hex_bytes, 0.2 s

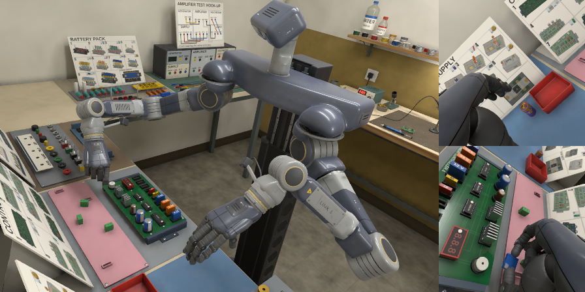R -295 676 897, -2 100 2, 44 3 -90, 9, tips 18 30 107, 18 63 108, 6 44 65, -10 42 58, -21 41 52. L 60 550 531, -17 98 -9, 86 20 48, 96, tips 15 12 123, 21 -106 124, 4 -106 125, -13 -107 122, -28 -104 102. Base. Camera 741, 7 48 87, 99 -14 0

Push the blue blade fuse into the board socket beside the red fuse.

94995A8288037F160AFFF8008008008008008008008008008008008008008008007FC801801800800800000800800800800800800800800800800800800800800800800800800
